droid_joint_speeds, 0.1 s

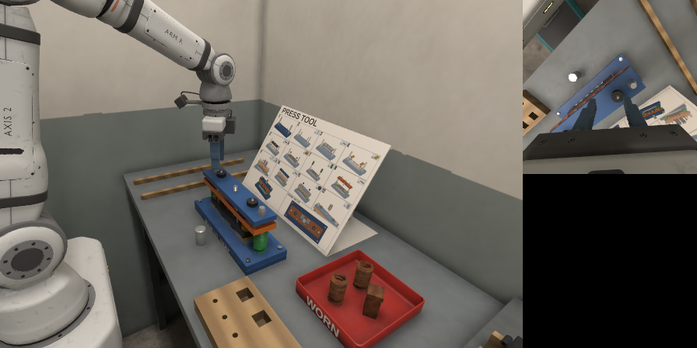R joints -16 6 113 0 61 51, 467 119 183, 0 1 -100, 57 82 1, 46. Torso joints 410. Base. Camera 187 -529 490, 48 76 -44, 85 -52 4

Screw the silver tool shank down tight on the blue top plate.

[0.24, -0.37, 0.57, 0.01, -0.20, -0.87, 0.58, 0.000, 0.000, 0.000, 0.00]
